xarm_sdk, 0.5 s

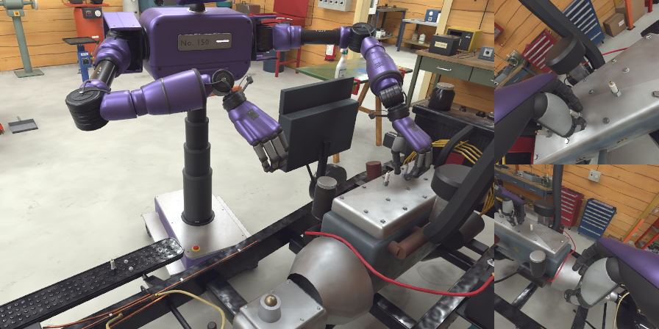R 713 34 1019, -6 31 -95, 96 28 3, 66, tips 26 36 218, 37 128 220, 7 128 219, -22 129 212, -48 132 191. L 859 640 893, -3 2 -100, -97 -25 2, 25, tips 26 -56 218, 37 -107 219, 7 -108 219, -22 -108 212, -48 -112 191. Camera 1799 -674 1677, -77 43 -47, 46 88 5
right.set_servo_cartesian([712.8, 33.9, 1019.2, 178.1, -18.1, 106.6])
right.set_gripper_position(332)
right.move_thumb(26.3, 36.0, 217.9)
right.move_index(36.6, 127.9, 219.7)
right.move_middle(6.8, 127.9, 219.3)
right.move_ring(-21.8, 128.8, 212.5)
right.move_little(-47.7, 132.1, 191.2)
left.set_servo_cartesian([859.0, 639.6, 893.5, 178.7, 1.4, -75.5])
left.set_gripper_position(129)
left.move_thumb(26.3, -56.0, 217.8)
left.move_index(36.6, -107.5, 219.3)
left.move_middle(6.6, -107.8, 218.9)
left.move_ring(-22.3, -108.4, 212.4)
left.move_little(-48.4, -112.2, 190.6)

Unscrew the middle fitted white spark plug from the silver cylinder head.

right.set_servo_cartesian([713.3, 34.0, 1019.1, 178.1, -18.0, 106.6])
right.set_gripper_position(335)
right.move_thumb(26.3, 35.5, 217.5)
right.move_index(36.4, 127.1, 220.0)
right.move_middle(6.6, 127.8, 219.6)
right.move_little(-47.7, 132.2, 191.2)
left.set_servo_cartesian([858.1, 641.4, 894.6, 180.0, 0.0, -99.4])
left.set_gripper_position(128)
left.move_thumb(26.3, -56.2, 217.8)
left.move_middle(6.6, -107.7, 218.8)
left.move_little(-48.4, -111.4, 190.6)
